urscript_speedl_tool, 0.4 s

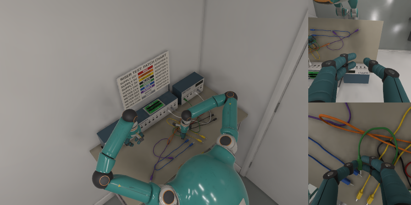R 97 1420 967, -9 100 2, 18 0 98, 6, tips 0 -11 145, 12 11 147, -12 12 146. L -187 1083 708, -4 100 4, -79 -1 -62, 16, tips 0 18 146, 12 -16 146, -12 -16 146. Base. Camera 2305, -6 74 68, 100 8 0

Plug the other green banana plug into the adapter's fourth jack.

speedl(in_tool([0.081, 0.008, -0.149, 0.03, -0.02, -0.43]), a=5) # right
rq_move(255) # right
set_thumb([0.000, 0.000, 0.000]) # right
set_index([0.000, 0.000, 0.000]) # right
set_middle([0.000, 0.000, 0.000]) # right
speedl(in_tool([0.000, 0.000, 0.000, 0.00, 0.00, 0.00]), a=5) # left
rq_move(222) # left
set_thumb([0.000, 0.000, 0.000]) # left
set_index([0.000, 0.000, 0.000]) # left
set_middle([0.000, 0.000, 0.000]) # left
set_base([0.000, 0.000, 0.000])
